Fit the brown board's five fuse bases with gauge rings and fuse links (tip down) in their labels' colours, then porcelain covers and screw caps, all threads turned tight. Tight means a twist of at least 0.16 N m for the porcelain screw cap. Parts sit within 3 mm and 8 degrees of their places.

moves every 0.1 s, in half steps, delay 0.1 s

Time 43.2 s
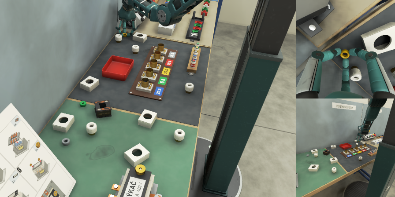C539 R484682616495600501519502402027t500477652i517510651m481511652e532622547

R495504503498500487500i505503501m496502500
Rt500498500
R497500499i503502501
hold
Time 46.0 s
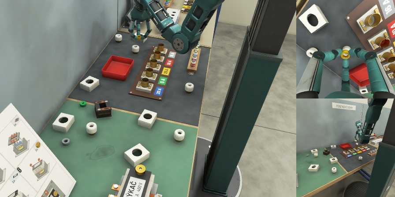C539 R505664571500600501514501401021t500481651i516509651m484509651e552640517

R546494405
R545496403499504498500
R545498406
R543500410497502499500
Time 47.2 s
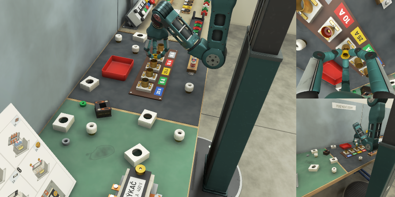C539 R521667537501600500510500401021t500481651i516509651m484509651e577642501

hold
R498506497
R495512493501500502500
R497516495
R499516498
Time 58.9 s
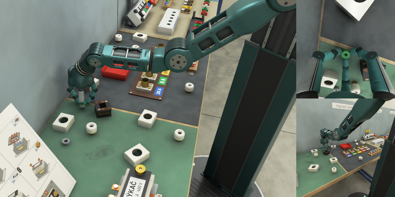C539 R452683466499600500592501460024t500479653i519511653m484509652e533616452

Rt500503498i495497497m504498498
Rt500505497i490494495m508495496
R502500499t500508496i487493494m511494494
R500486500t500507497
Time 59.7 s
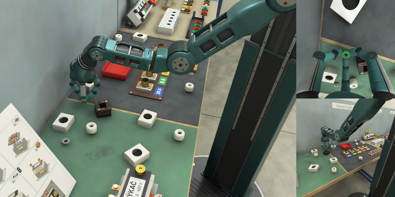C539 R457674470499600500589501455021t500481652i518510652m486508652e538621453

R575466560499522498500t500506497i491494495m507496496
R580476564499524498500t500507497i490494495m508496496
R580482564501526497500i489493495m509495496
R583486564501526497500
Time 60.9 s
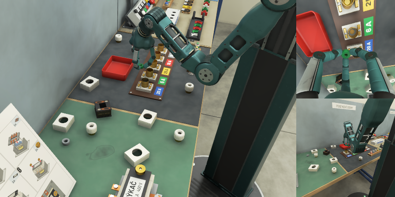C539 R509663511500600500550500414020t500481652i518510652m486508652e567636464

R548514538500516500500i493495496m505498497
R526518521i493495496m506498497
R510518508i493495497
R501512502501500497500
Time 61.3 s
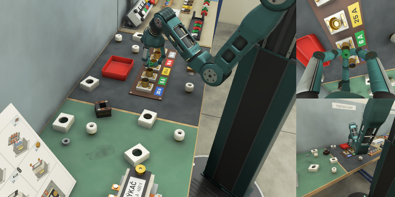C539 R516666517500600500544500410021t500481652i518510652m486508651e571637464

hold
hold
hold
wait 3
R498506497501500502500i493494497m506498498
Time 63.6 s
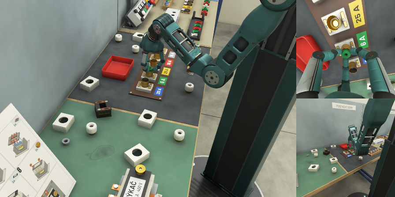C539 R515671516500600500544500410025t500478652i520511652m484509652e572638463

R500486493m494503501
R501480480500498500500
R501480448500494500500m497502501
R501482417500490500500
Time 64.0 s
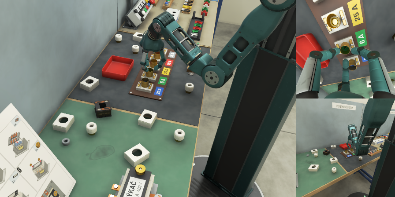C539 R515667513500600500545501411035t500474652i523513653m478513652e573638461

R500488398500488500500
R501492392500488500500
R501494392499488498500
R501496392497488499500
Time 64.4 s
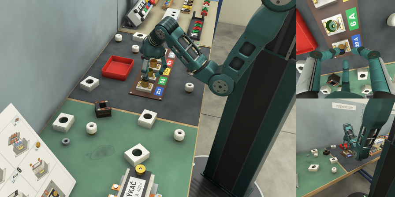C539 R516665491500600501553501415036t500474652i523513653m477513653e579641452

R500498391497488499500
R500498391497488499500
R500498391497488499500
R500498393500488500500
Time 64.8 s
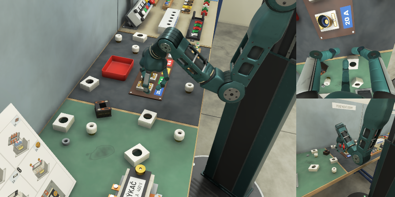C539 R516664467500600501560501420036t500474652i523513653m477513653e583642447

R500500393500488500500
R500500391497488499500
R500500391497490499500
R500502391499490498500
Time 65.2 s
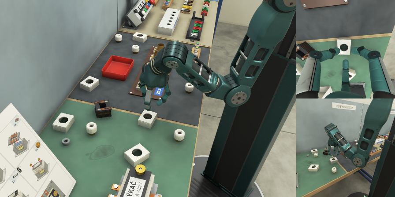C539 R516664443499600501567501426036t500474652i523513653m477513653e582641442

R498504392499488498500
R500504393497488499500
R500504393497488499500
R500506398498488501500
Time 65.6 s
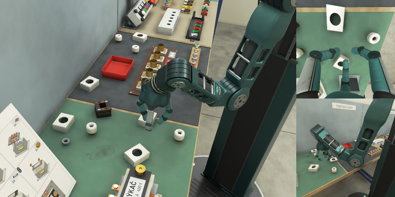C539 R516665419500600501573501432036t500474652i523513653m477513653e577640435

R500512412498490501500
R501516434499492498500
R500518461
R500518486
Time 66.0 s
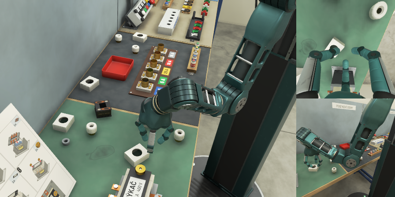C539 R516668402500600501578500437036t500474652i523513653m477513653e575638429

R501512497498500501500
hold
hold
hold
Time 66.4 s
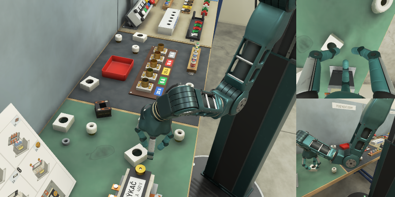C539 R516670401500600500578500437036t500474652i523513653m477513653e576639429

B500500499
B501500494
B504500483
B507500470
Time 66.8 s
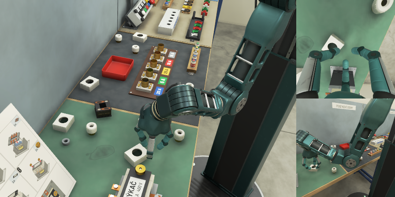C539 R515670402500600500577500436036t500474652i523513653m477513653e574639430

R497500499 B510500458
R496500501 B513499448
R497500502 B515499439
B516499433
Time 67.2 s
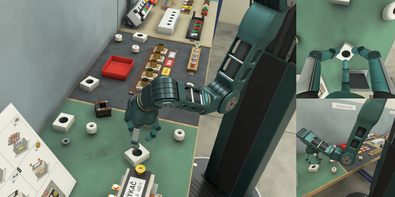C539 R503670414500600500566500425036t500474652i523513653m477513653e566639432

B517499429
B518499425
B518499423
B518499424
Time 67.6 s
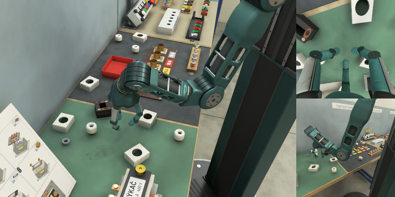C539 R489670434500600500547500412036t500474652i523513653m477513653e555639437

B518499427
B517499432
B515499438
B512499447
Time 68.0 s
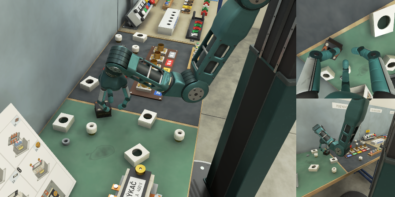C539 R480670455500600500528500404036t500474652i523513653m477513653e545639444

B510499457
B508499469
R502500499 B505500481
R501500497 B502500493
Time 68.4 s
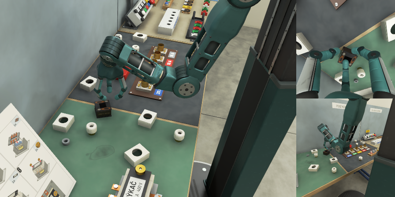C539 R478670465500600500518500402036t500474652i523513653m477513653e541639448

hold
hold
hold
hold
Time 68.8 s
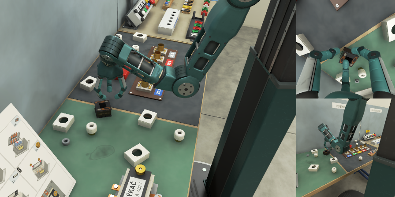C539 R478670465500600500518500402036t500474652i523513653m477513653e541639448

hold
R493490490500498500500
R485482474500494500500
R467482448500486500500
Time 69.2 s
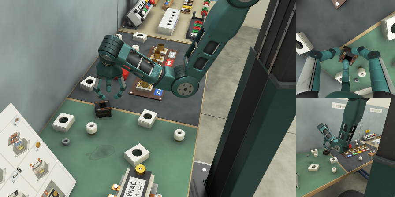C539 R476668463500600500520500402036t500474652i523513653m477513653e539638447

R452490424500480500500
R443496410500476500500
R441500407500476500500
R439502408498476501500
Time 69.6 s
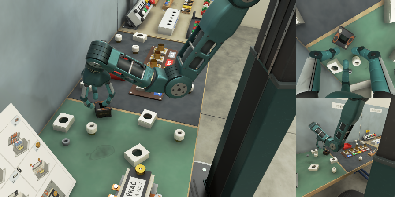C539 R464666444500600501536501407036t500474652i523513653m477513653e530634440

R441504407498474501500
R441508407498474501500
R443512410498476501500
R452518426498480501500
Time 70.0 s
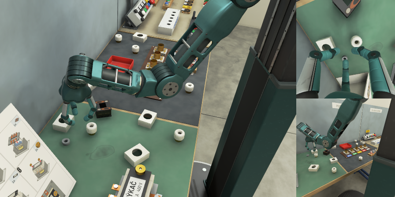C539 R452668424500600500553500415036t500474652i523513653m477513653e521627431

R463522443500486500500
R479522466498492501500
R492520488
R500512500
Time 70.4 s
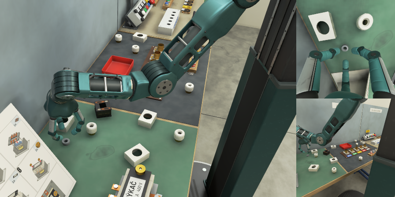C539 R446673416500600500559500419036t500474652i523513653m477513653e517623427

R501504502500500500500
hold
hold
R498514504
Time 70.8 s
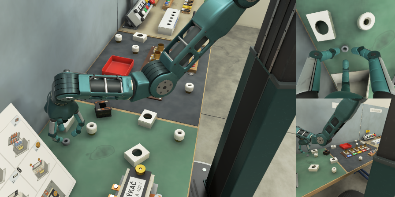C539 R446674416500600500559500419036t500474652i523513653m477513653e517623427

R499528506
R498534504
R499534503
R500526500
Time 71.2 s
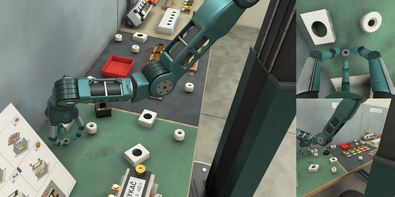C539 R446680417500600500559500419036t500474652i523513653m477513653e517624428

R500516500
R500506500
R500502500
hold
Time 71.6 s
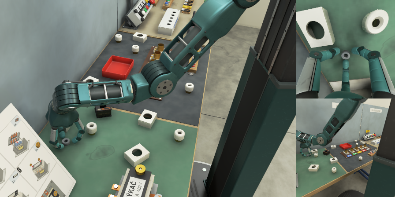C539 R446683417500600500559500419036t500474652i523513653m477513653e517624428

hold
Rt500504501i495497500m505497500
Rt500510501i491495500
Rt500507500i495497500
Rt500506500i495497500m505497500
Rt500502499i499499499m501499499
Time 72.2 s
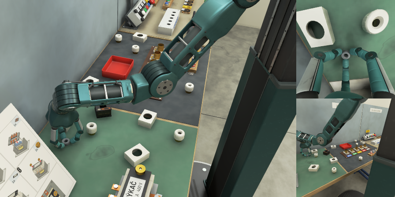C539 R446682417500600500559500419023t500481653i517510653m481511653e517624428

Rt500505498i494497497m505497497
Rt500508496i490494495m509495495
Rt500509496i488493495m511494495
R501492502i489494495
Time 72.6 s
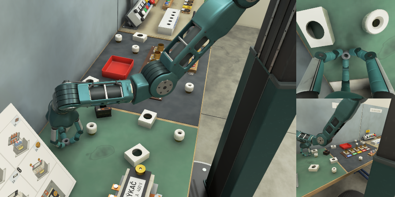C539 R446683417500600500559500419020t500483652i516509652m483510652e517624428

R501478502
R509462516500502500500
R521450541500506500500
R535454566500508500500
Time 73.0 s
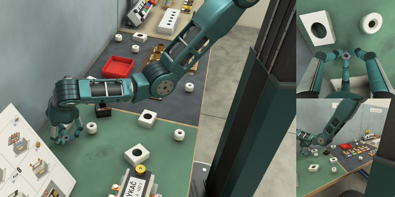C539 R447677419500600500558500419020t500483652i516509652m483510652e520626430

R544468581500510500500
R549480592500512500500
R551488596502512499500
R550494594502512499500
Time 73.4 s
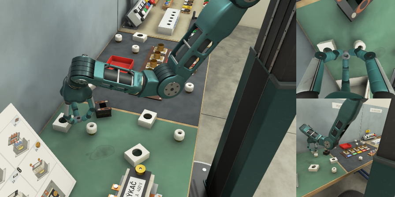C539 R457670438499600500551500414020t500483652i516509652m483510652e529633439

R550494594502512499500
R550494594499512498500
R550494594499512498500
R550496594502512499500
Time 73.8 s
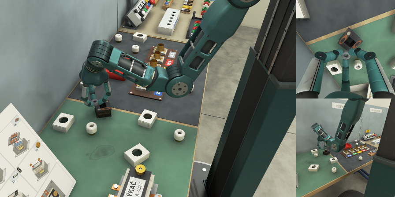C539 R468669458500600499543499410020t500483652i516509652m483510652e538637447

R550494594502512499500
R550494594502512499500
R550494594502512499500
R550494594502512499500
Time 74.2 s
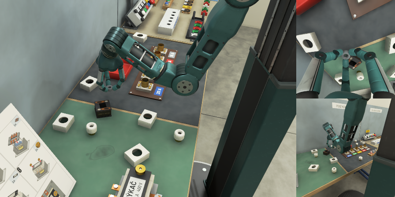C539 R479667479500600499535499406020t500483652i516509652m483510652e544639453

R550494594501512502500
R550494594501512502500
R550494594502512499500
R550494594502512499500
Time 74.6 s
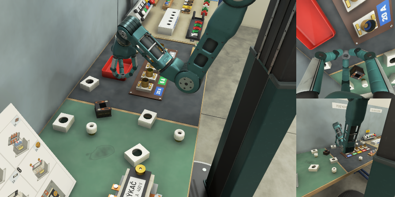C539 R490666500499600499526500403020t500483652i516509652m483510652e548640459

R550494594502512499500
R550494594502512499500
R550494594502512499500
R550494594500512500500
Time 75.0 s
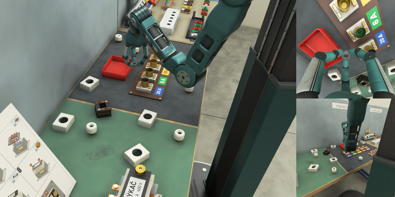C539 R502665521500600500517500401020t500483652i516509652m483510652e548638466

R550494594500512500500
R550494594502512499500
R549494592503512501500
R550492594503512501500
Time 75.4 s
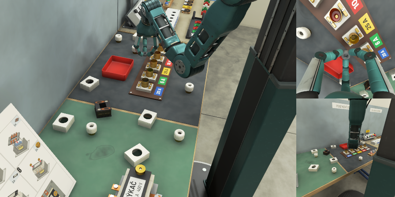C539 R513664542500600499508499400020t500483652i516509652m483510652e548635478

R550492594502512499500
R549496592502512499500
R548500591500512500500
R545506583500510500500
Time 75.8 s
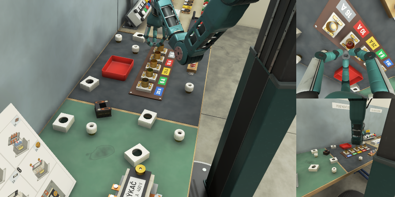C539 R524663563500600499499499400020t500483652i516509652m483510652e549629491

R536512567503508501500
R522518543503506501500
R510520518
R502516503
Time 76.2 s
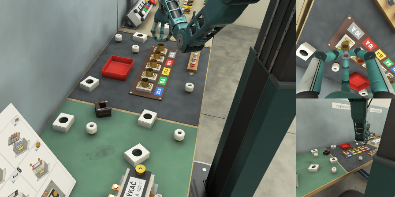C539 R530666575499600499493499400020t500483652i516509652m483510652e550625498

hold
hold
hold
hold
